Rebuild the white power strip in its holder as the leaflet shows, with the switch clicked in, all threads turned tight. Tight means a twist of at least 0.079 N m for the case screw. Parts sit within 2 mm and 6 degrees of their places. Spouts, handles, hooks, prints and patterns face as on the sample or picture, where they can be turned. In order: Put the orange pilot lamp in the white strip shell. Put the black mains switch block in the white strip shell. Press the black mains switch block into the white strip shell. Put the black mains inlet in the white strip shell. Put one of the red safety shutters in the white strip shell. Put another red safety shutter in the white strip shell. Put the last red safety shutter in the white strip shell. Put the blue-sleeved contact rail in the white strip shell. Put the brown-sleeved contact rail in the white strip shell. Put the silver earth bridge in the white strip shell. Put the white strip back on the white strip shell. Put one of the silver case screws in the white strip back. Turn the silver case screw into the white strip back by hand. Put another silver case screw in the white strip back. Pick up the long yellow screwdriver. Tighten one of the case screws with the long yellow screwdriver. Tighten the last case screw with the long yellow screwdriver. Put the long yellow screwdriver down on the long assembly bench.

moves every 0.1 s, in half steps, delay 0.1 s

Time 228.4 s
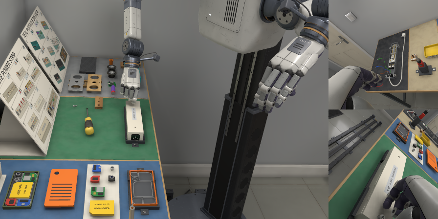C529 R489698613498600500512500401008t518530606i518564607m506543574r491540566l479540559e478588690 L573595442500600500579500562096t515512623i521394624m504394625r487393622l472396602e658591477

hold
hold
hold
R500502500
R498506498
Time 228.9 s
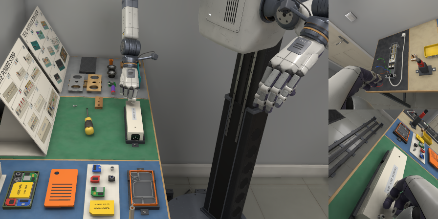C529 R489698613500600500511500401008t518530606i518564607m506543574r491540566l479540559e478588689 L573595442500600500579500562096t515512623i521394624m504394625r487393622l472396602e658591477

R496510498
R496510498
R498508500
hold
hold
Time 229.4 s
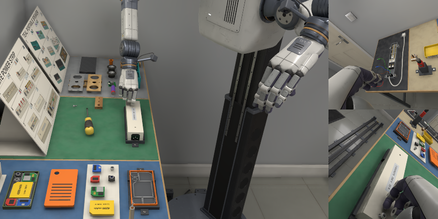C529 R488700613500600500511500401008t518530606i518564607m506543574r491540566l479540559e477589689 L573595442500600500579500562096t515512623i521394624m504394625r487393622l472396602e658591477

Rt500505500i500496500
hold
Ri500496500
Ri501496500
Ri501496500
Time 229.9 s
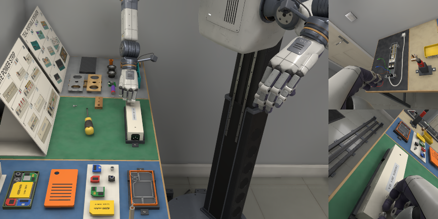C529 R488700613500600500511500401001t518535606i518559607m506543574r491540566l479540559e477589689 L573595442500600500579500562096t515512623i521394624m504394625r487393622l472396602e658591477

Rt500501500i501496500
Rt500502500i500495500
Rt500499500i499500500
Rt500502498i500498498m500500498r500500498l500500499
Rm500500497r500500497l500500497
